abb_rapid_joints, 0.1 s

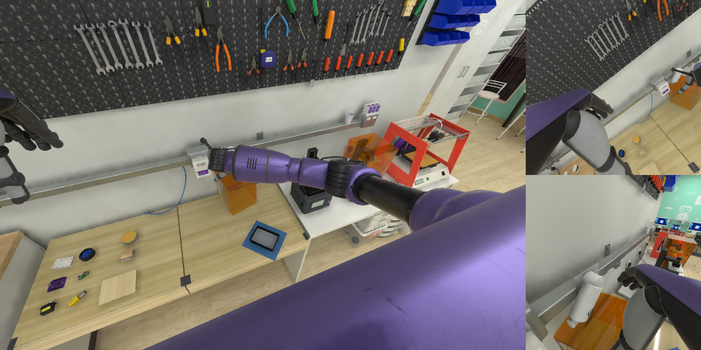R joints 57 15 -74 74 13 -94 140, 945 -205 1026, 46 11 -88, 24 -97 0, 168, tips 24 -43 202, 37 207 201, 7 207 203, -22 207 196, -48 199 167. L joints 86 57 -59 127 69 -98 62, 657 341 1466, 0 0 -100, -100 0 0, 168, tips 26 19 216, 37 -182 218, 7 -183 219, -22 -184 213, -49 -181 180. Torso joints 746. Camera 113 -30 1788, 67 -26 -69, -36 -93 1
T_ROB_R: MoveAbsJ [57.4,15.5,-73.5,73.9,12.6,-93.9,139.8], vmax, fine, tool0;
T_ROB_R: g_MoveTo 168.0;
T_ROB_R: Set_thumb [24.0,-42.5,201.8];
T_ROB_R: Set_index [36.6,206.6,201.0];
T_ROB_R: Set_middle [7.2,206.6,202.6];
T_ROB_R: Set_ring [-21.7,206.7,196.4];
T_ROB_R: Set_little [-48.1,198.6,166.6];
T_ROB_L: MoveAbsJ [86.3,57.1,-59.5,126.6,69.4,-97.8,62.1], vmax, fine, tool0;
T_ROB_L: g_MoveTo 168.0;
T_ROB_L: Set_thumb [26.4,18.5,216.2];
T_ROB_L: Set_index [36.8,-182.5,218.3];
T_ROB_L: Set_middle [7.0,-183.0,219.2];
T_ROB_L: Set_ring [-21.9,-183.9,212.8];
T_ROB_L: Set_little [-49.0,-180.8,180.0];
Set_torso [746.3];

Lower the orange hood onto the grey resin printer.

T_ROB_R: MoveAbsJ [57.1,14.5,-73.5,71.6,12.2,-92.3,139.7], vmax, fine, tool0;
T_ROB_R: Set_thumb [26.3,-43.3,200.7];
T_ROB_R: Set_index [36.5,206.8,200.8];
T_ROB_R: Set_middle [7.1,206.8,202.4];
T_ROB_R: Set_ring [-21.5,207.8,195.5];
T_ROB_R: Set_little [-48.9,204.7,162.0];
T_ROB_L: MoveAbsJ [86.3,57.1,-59.5,126.5,69.4,-97.7,62.1], vmax, fine, tool0;
